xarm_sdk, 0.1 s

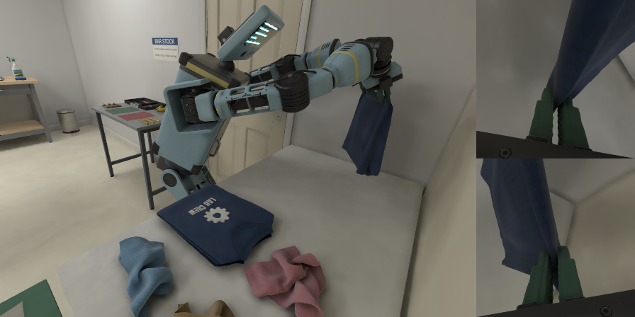R 723 -76 1220, 50 38 -78, 85 -1 53, 8. L 722 145 1223, 47 47 -74, -85 1 -53, 7. Base. Camera 342 -1012 1353, -15 89 -43, 98 19 4
right.set_servo_cartesian([723.2, -76.0, 1220.4, 145.6, -19.0, 101.9])
right.set_gripper_position(58)
left.set_servo_cartesian([721.7, 145.5, 1222.9, -144.4, 23.6, -74.5])
left.set_gripper_position(55)
base.move(0.0, 0.0, 0.0)

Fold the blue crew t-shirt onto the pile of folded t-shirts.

right.set_servo_cartesian([722.9, -76.4, 1220.8, 145.6, -18.9, 102.0])
right.set_gripper_position(35)
left.set_servo_cartesian([721.6, 145.6, 1223.0, -144.3, 23.6, -74.4])
base.move(-0.3, -0.4, 0.0)
